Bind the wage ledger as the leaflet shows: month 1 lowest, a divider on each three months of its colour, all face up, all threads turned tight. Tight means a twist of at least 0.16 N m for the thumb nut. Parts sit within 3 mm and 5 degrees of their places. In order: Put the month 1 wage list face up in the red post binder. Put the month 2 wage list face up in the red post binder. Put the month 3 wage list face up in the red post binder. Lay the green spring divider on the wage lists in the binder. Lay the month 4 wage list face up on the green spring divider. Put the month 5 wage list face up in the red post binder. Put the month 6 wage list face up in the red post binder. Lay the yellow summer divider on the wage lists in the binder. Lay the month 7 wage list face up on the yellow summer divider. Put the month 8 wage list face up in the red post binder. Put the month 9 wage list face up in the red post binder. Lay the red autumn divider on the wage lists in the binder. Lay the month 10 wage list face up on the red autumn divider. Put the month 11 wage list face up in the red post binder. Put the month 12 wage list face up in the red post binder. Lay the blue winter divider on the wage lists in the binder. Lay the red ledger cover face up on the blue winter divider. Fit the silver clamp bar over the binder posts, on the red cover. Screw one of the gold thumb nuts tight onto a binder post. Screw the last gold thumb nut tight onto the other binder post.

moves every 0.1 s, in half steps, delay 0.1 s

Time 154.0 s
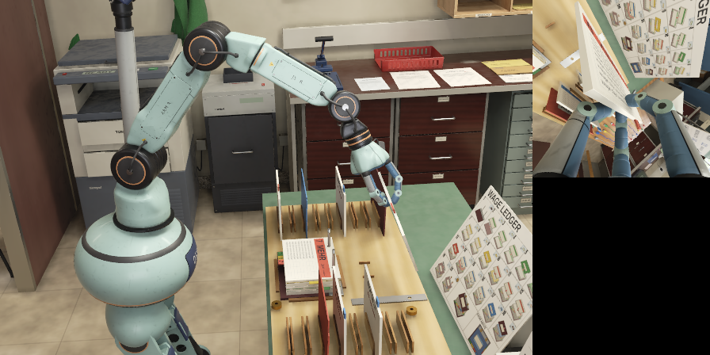C526 R559681585543587475541457420001t500496645i511508645m494504642e456585619

R466536527510496467500
R464540530508498466500
R464540534505500464500
R462540541503502463500
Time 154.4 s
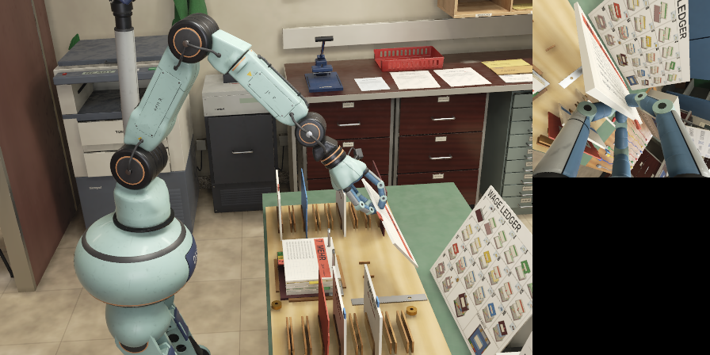C526 R551690592566573482530452417001t500496645i511508645m494504642e451582620

R461538547502504462500
R459536550501508463500
R458536556497512466500
R459534559494514466500
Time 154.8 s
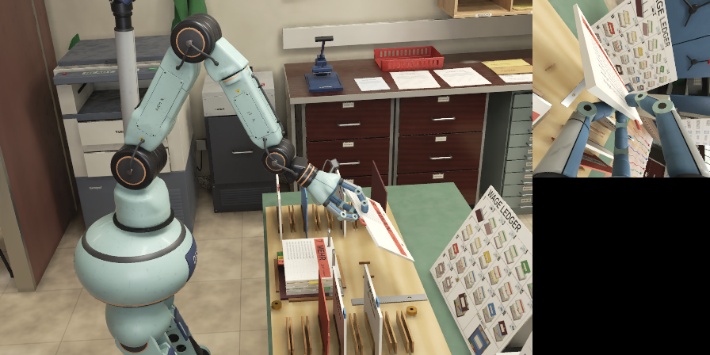C526 R544696601581555479514448416001t500496645i511508645m494504642e457585623

R456532560491516467500
R455530562490518469500
R449528563489520468500
R447528564488520470500
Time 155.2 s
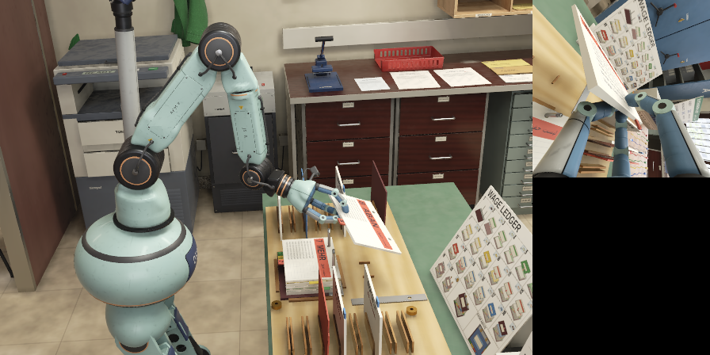C526 R534703613587534465490442419001t500496645i511508645m494504642e472597637

R443532562488518470500
R435536560486518469500
R428540555485518470500
R423546552487516471500
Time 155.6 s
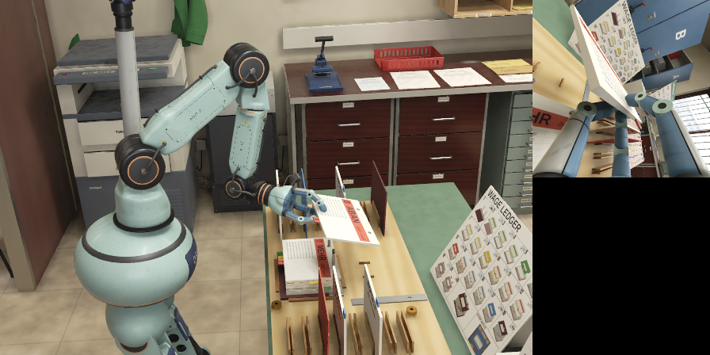C526 R520709625587511451467439428001t500496645i512508645m494504642e482620664

R426550540489512475500
R432552525493508484500
R450546510498506492500
R468534502i475483481
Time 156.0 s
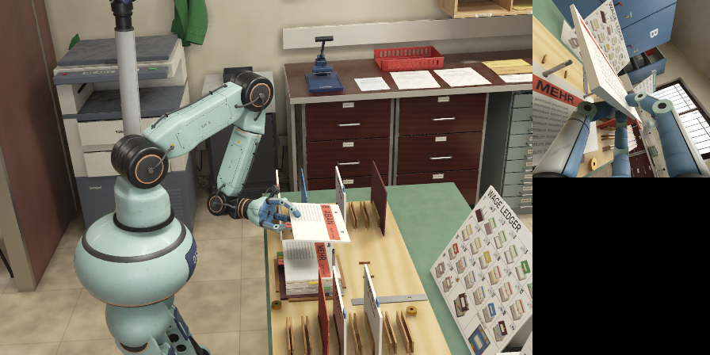C526 R504718632583495445454439435001t500496645i512508645m494504642e480642685

R487520499
R496508500500500500500
R500502500
hold
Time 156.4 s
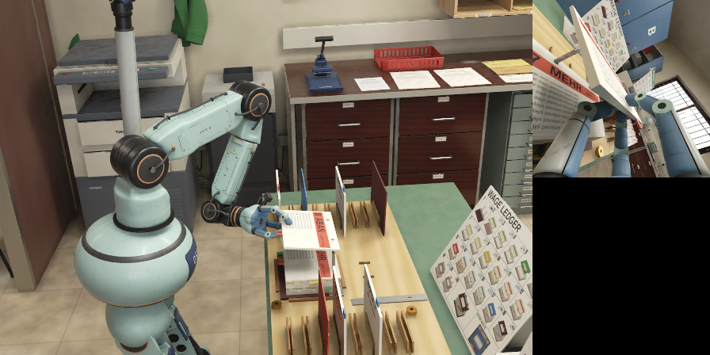C526 R501722632583494444453440436001t500496645i512507645m494504642e479646687

R500502500
R503514499502500497500
R503526499502500492500
R503530499502502492500
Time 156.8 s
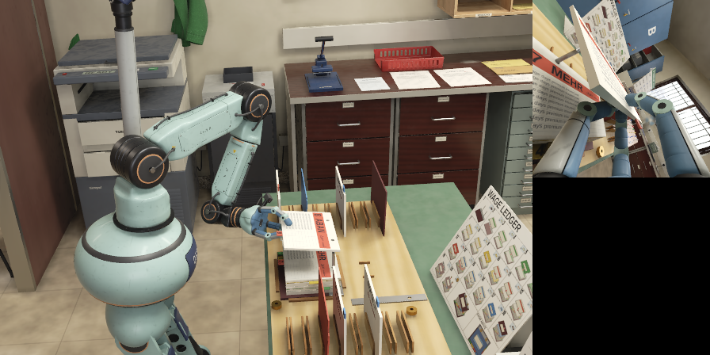C526 R502725632583493444451442435001t500496645i512507645m494504642e480650687

R501528498501502494500
R500522500
R500518500
R500516500i475483480
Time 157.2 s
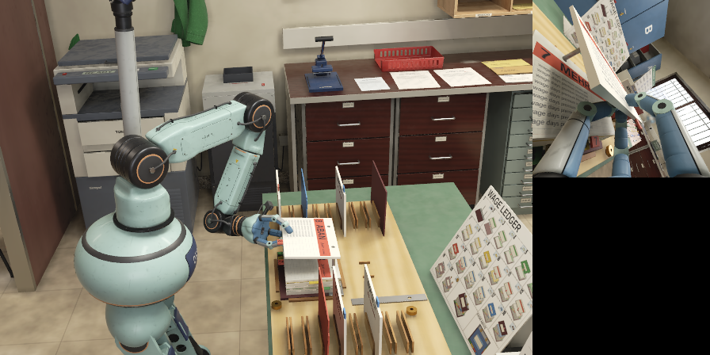C526 R502730632582491443449444435001t500496645i512507645m494504642e481656687

R500514500
R500508500
hold
hold
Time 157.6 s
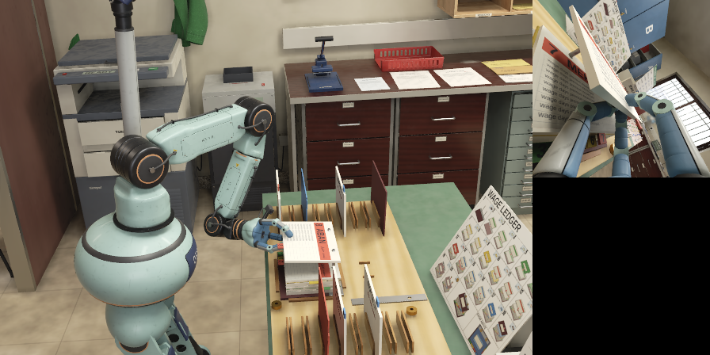C526 R502732632582491443449444435001t500496645i512507645m494504642e481658687

R500502500500500504500
R502504501499500509500
R502506501500500512500
R500508500501500514500
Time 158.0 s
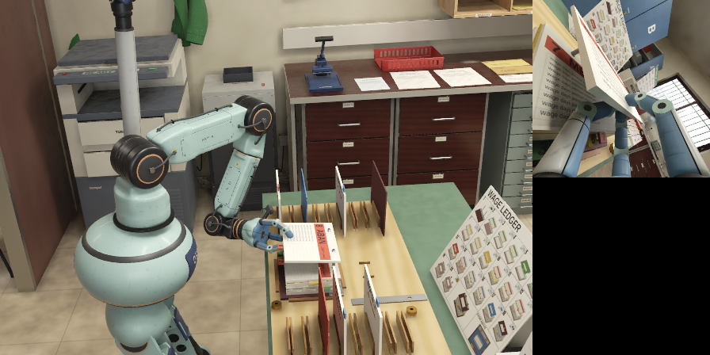C526 R502733632582495443452441435001t500496645i512507645m494504642e481656687

R501506498500500512500
R501504498499500509500t500515490i481486486m515492489
Rt500505497i493495496m505497497
R500500500t500499500i501500500m499500500
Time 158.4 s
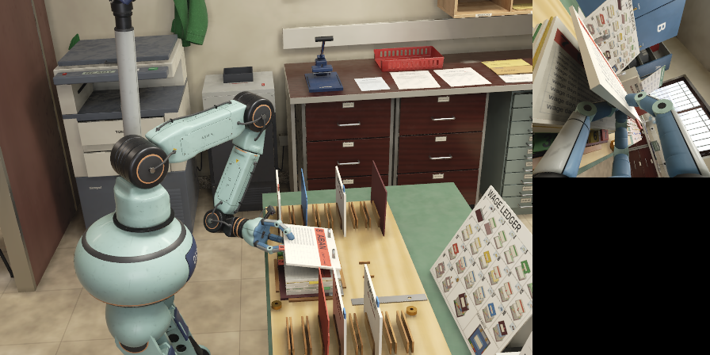C526 R502734632582502443457437435001t500496645i512507646m494504642e481654687

Rt500497500i503502500m497502500
Rt500497500m498501500
Rm501500499
Ri501501500m502499500
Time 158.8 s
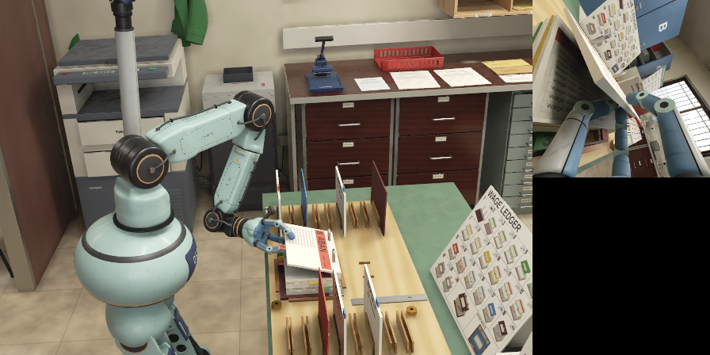C526 R502734632582501443457437435007t500492645i515509646m492505643e481654687

Ri499500500
Rt500499499i497498500
hold
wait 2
R488500500t500492501i501501500m496503502
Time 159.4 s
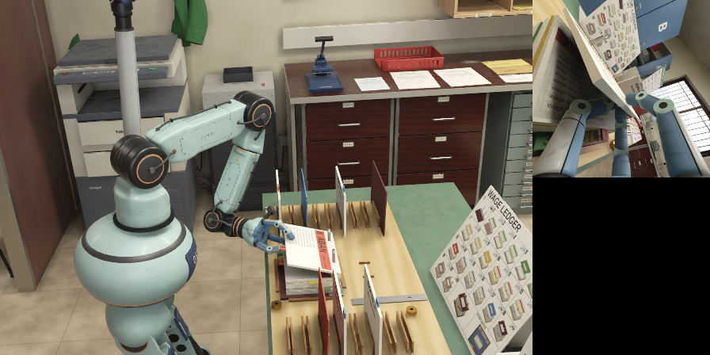C526 R502734632582501443456437435006t500490645i513508646m492504643e481654687

R474500501t500488501i504502500m491506503
R467504501t500487501i505503500m489508503
R465504500t500494501i504502500m490507503
R459500499t500499501
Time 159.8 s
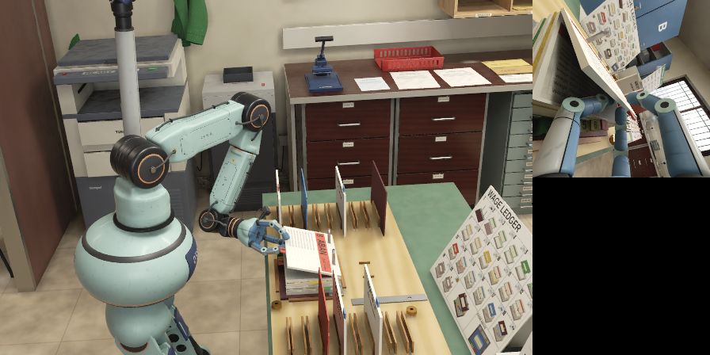C526 R497735632582501443457437435024t500478646i517510646m484509646e477657692

R458490501502500501500t500502501m499500501
R474456505t500503500
R497426512504500505500m502498500
R528422532511502513500t500501500
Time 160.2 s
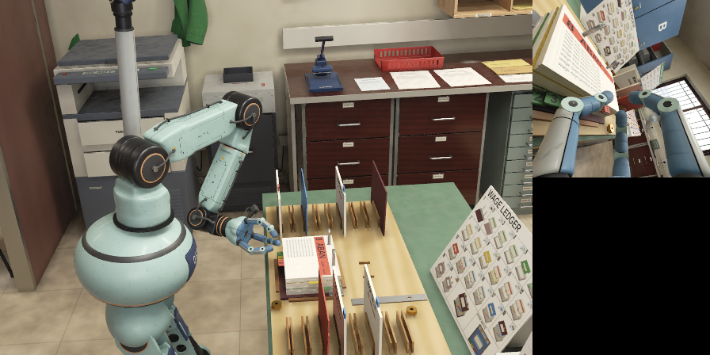C526 R490728633583503444458438434026t500479647i518511646m481511647e470648697

R550432550517502522500
R556446558522498526500
R553456556523494527500
R545462549524492526500
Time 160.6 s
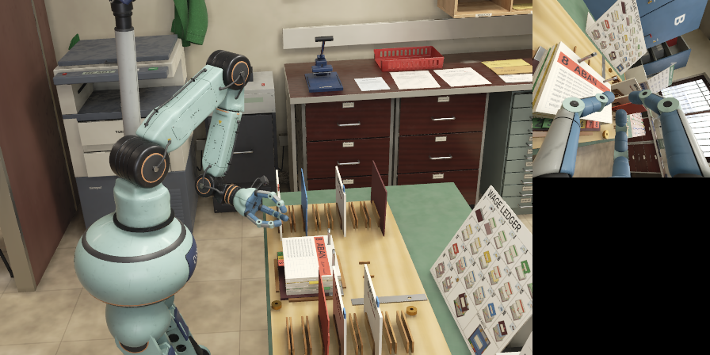C526 R500716644581524446468441426025t500480647i518511646m482510647e462611684

R538464545524490526500
R531468541524486526500
R523472539524486526500
R516476537524484526500
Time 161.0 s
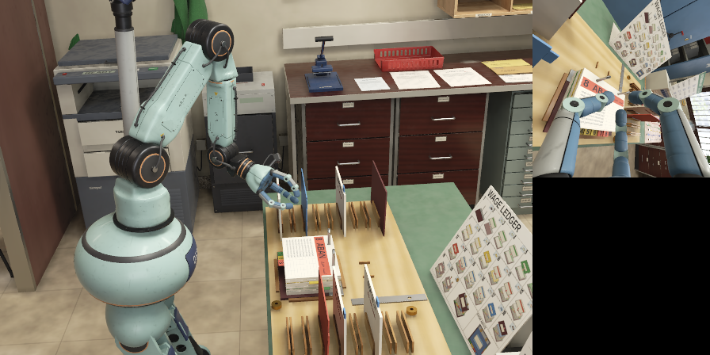C526 R508708655577551461488452413025t500480647i518511646m482510647e452591667

R509482536524482523500
R504484537524482523500
R499488537523482525500
R498488536524482523500
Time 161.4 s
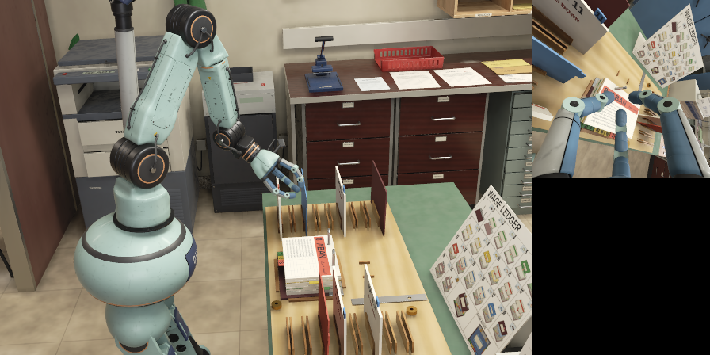C526 R509706663571567478504465406025t500480647i518511646m482510647e443581654

R495490536524482523500
R492490537524482523500
R492490537525482524500
R491492536523482525500
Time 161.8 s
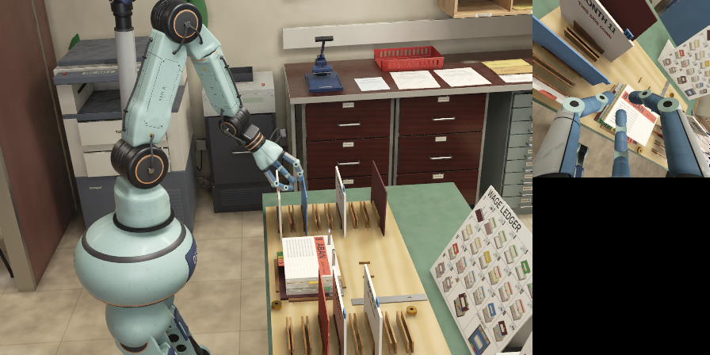C526 R507704671560580500522484404025t500480647i518511646m482510647e437576646

R489492535523480525500
R488492537524480523500
R486492536524482523500
R486494536523482525500
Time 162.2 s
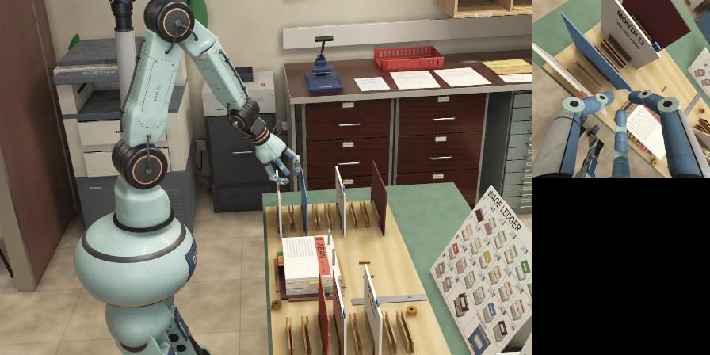C526 R504702680543588521536505407025t500480647i518511646m482510647e435575642

R486496536523480525500
R485498533524480523500
R486500531524480523500
R486506531523480525500
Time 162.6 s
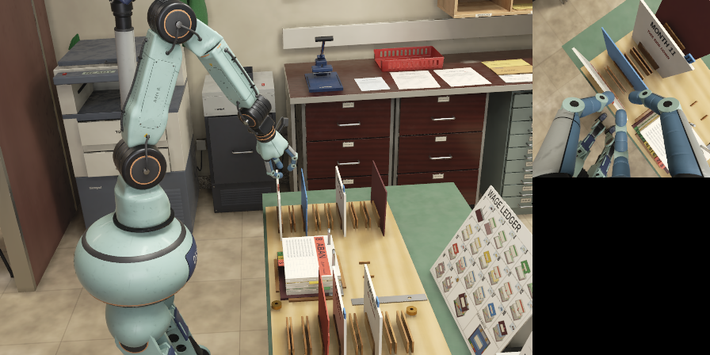C526 R499702688523588541546527416025t500480647i518511646m482510647e439577641

R485516530521482524500
R487534527518484520500
R491552520516486516500
R494554510
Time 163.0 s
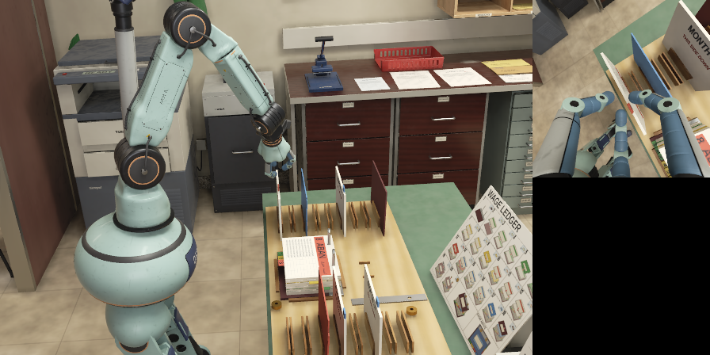C526 R496707695503583555550546427025t500480647i518511646m482510647e452583643

R499544502
R498522499
hold
hold
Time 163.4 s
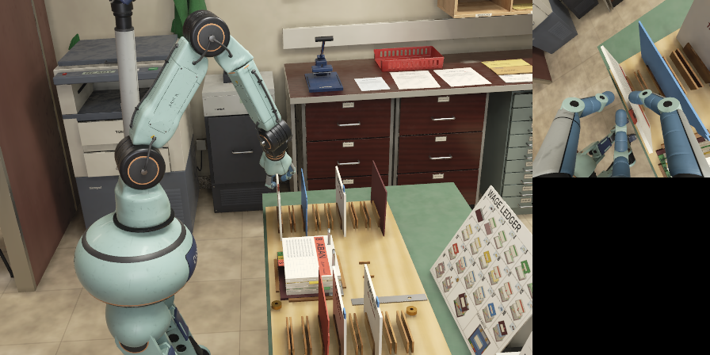C526 R495714696500582557551550429025t500480647i518511646m482510647e457586645

hold
R501514498
R501526498
R503530499
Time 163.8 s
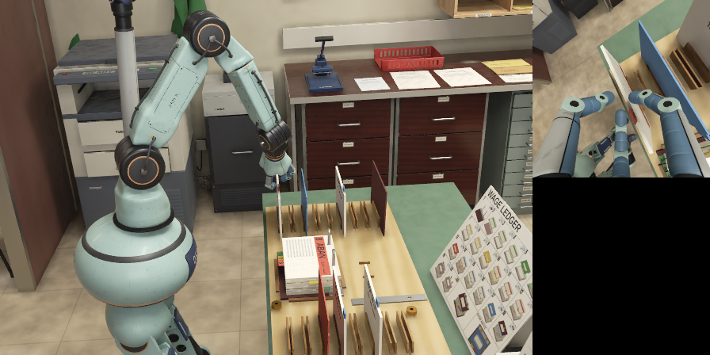C526 R495717695500582557551549429025t500480647i518511646m482510647e459588646

R500530500t500501499m502500499
R500528500t500505498i496498498m506497497
R500526500t500501500i498499501m502499500
R500522500t500504499i495497498m506496498
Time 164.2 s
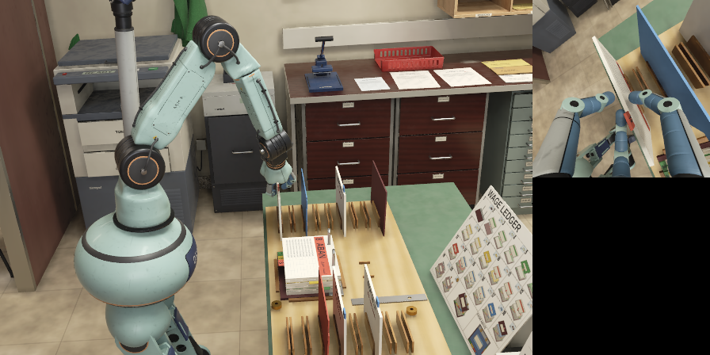C526 R495722695500582557551549429020t500482646i517510645m485509646e464591647

R498520499t500508497i490494495m511494495
R500512500t500499501i500500501m499501501
hold
Rt500494502i505503503m492505503
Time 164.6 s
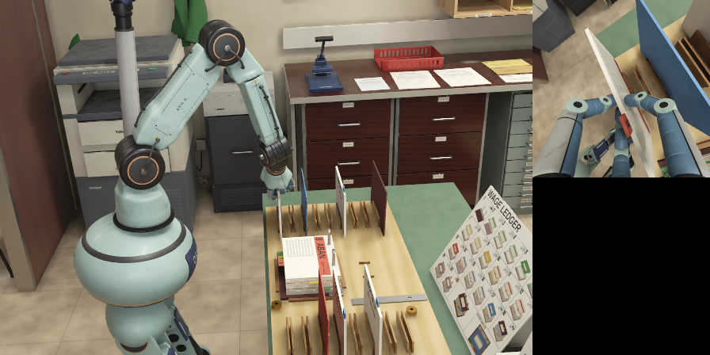C526 R495726695500582557551549429011t500486645i513507645m489506645e466593648

Rt500504500i498499501m502499501
Rt500505500i496498500
Rm504497500
Rt500505500i495497500m505497500
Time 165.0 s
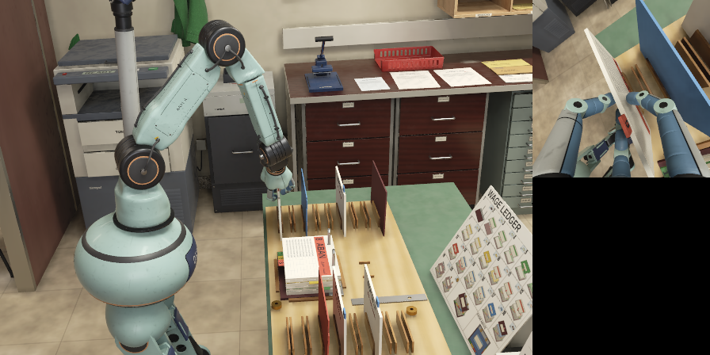C526 R495726695500582557551549429011t500487647i512507647m488507647e466593648

Rt500505500i495497500m505497500
Rt500501500i500500499
Rt500499500i500500499m506497500
Rt500502499i496497498m503499499
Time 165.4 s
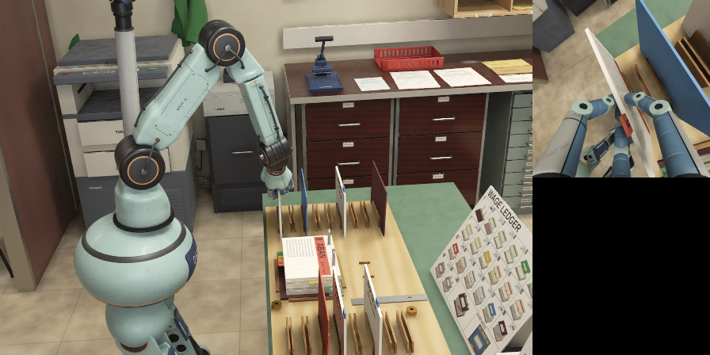C526 R495725695500582557551549429008t500489647i512507648m491504647e466593648

Rt500511495i484491492m513493492
Rt500520489i474485483m522488482
Rt500523486i469482476m528486476
Rm526487478
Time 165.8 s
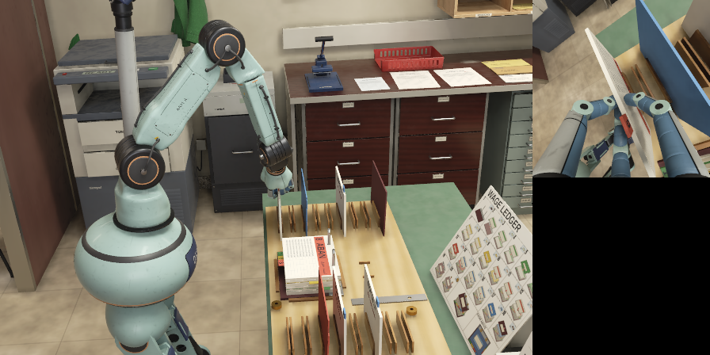C526 R495726695500582557551549429001t500492646i510507647m494501645e466593648

hold
Rt500520487
hold
R500496500
R500478500
R499458497
R499434495
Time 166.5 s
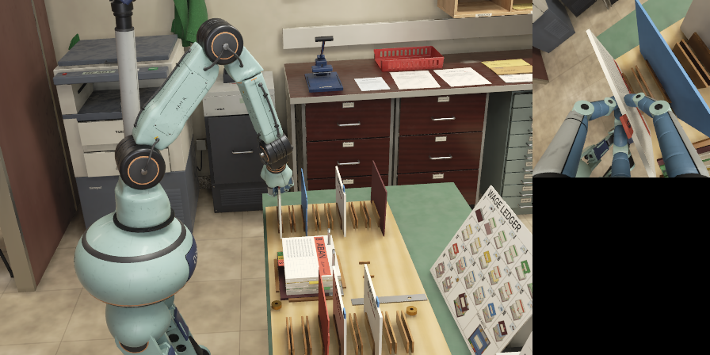C526 R496721695500582557551549429001t500493646i510507647m494501645e462590647

R500414488
R500406477
R501404463t500521486
R499404458
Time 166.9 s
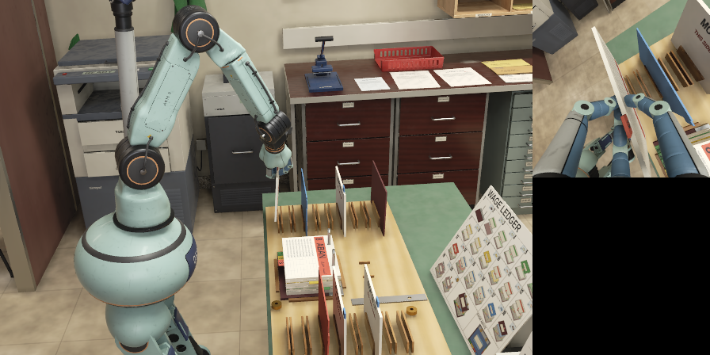C526 R495702690500582557551549429001t500492646i509507647m494501645e447580640

R500400456
R501402454i472481476
R503406455498500499500
R515422451490502489500
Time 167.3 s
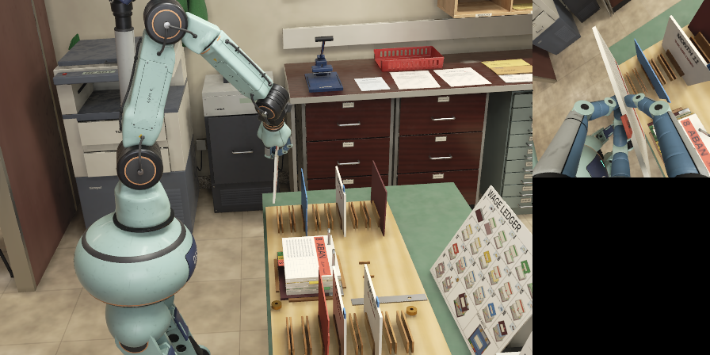C526 R496679679502583556551547428001t500493645i509507647m494501645e430573633

R524442447481504482500
R531462451476504477500
R533474455473504475500
R534484457474504473500
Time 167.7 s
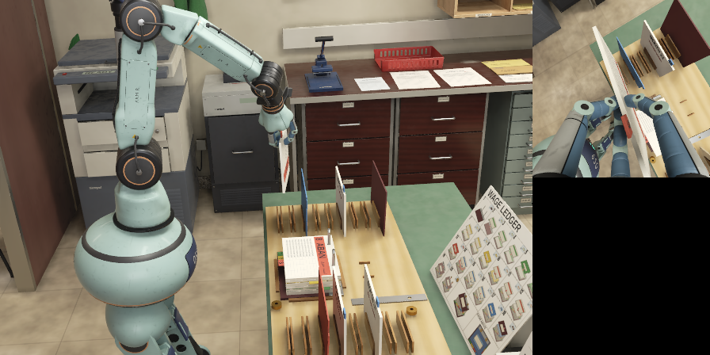C526 R502672669516589542555527421001t500493645i509507647m494501645e419571631

R535492460475504472500
R536498458476504470500
R537500461479504469500
R539504465480504467500
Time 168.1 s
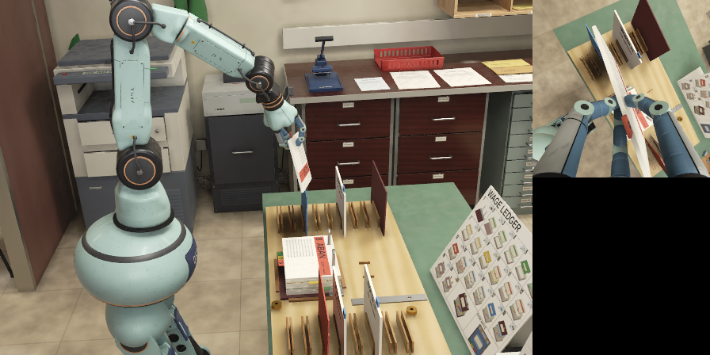C526 R510671660536589526556502417001t500493645i509507647m494501645e414570630

R541512466480504467500
R541522469482502467500
R540530475485500466500
R535532479488500470500
